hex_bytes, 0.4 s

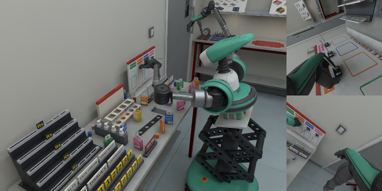R 401 438 1740, 0 100 0, -85 0 52, 96, tips 15 -12 123, 21 106 124, 4 106 125, -13 107 122, -28 104 102. L -30 648 1556, -81 35 47, -51 -3 -86, 18, tips 15 -25 124, 14 -69 125, 7 -46 63, -10 -43 56, -22 -42 50. Base. Camera 1675, -2 51 86, 100 3 0

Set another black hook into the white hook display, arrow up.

8008008008008008000008008008008008008008008008008008008008008008007F27FF820800800800F86800800800800800800800800800800800800800800800800800800
